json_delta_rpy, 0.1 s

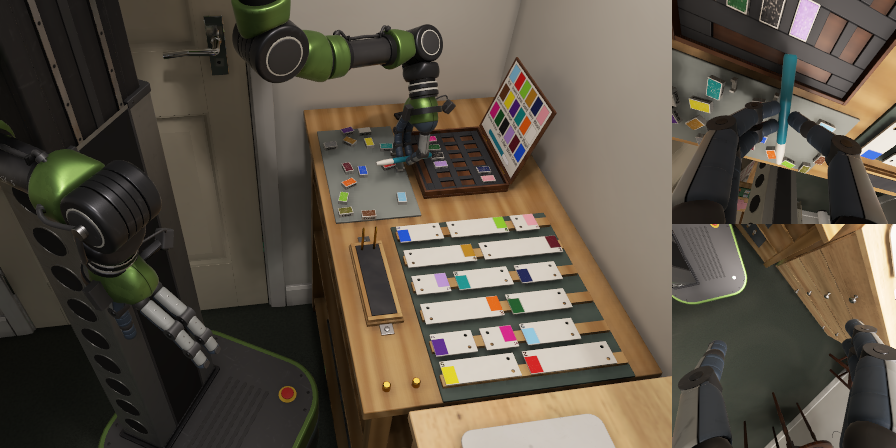R 179 -232 1044, 36 -4 -93, 93 -9 36, 126, tips 0 -75 146, 12 74 147, -12 74 147. L 312 458 884, -12 -7 -99, 72 -69 -4, 8, tips 0 13 145, 12 -12 146, -12 -12 146. Base. Camera 536 -556 1708, -25 65 -71, 93 38 2

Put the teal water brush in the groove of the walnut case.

{"left": {"position": {"x": 2.3, "y": 6.2, "z": -0.6}, "rotation": {"roll": 0.8, "pitch": 1.4, "yaw": 8.0}, "grip": 0.00}}
